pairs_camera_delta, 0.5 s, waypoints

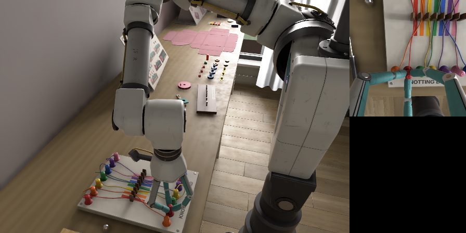R -13 236 687, 1 79 61, 72 -43 54, 7, tips 0 -9 198, 9 6 199, -9 5 199. Base. Camera 645, 1 -81 -59

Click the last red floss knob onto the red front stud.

position x=+0 y=+13 z=+10 grip=+19 thumb thumb_x=+0 thumb_y=+22 thumb_z=-9 index index_x=-28 index_y=-17 index_z=-14 middle middle_x=+28 middle_y=-17 middle_z=-15 | base forward=+0 left=+0 turn_left=+0.0
